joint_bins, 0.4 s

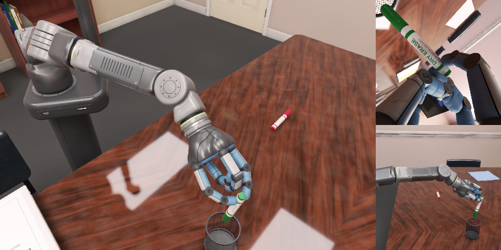R joints -19 64 51 45 93 -39 -128, 740 478 244, 78 33 -53, 49 20 85, 0, tips 0 28 95, 16 1 145, 0 -6 115, -10 0 141. Camera 1013 324 722, -71 15 -69, 21 98 0

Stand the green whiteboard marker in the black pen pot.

128 128 128 128 128 128 128 0 128 128 128 128 128 128 128 128 128 128 128 128
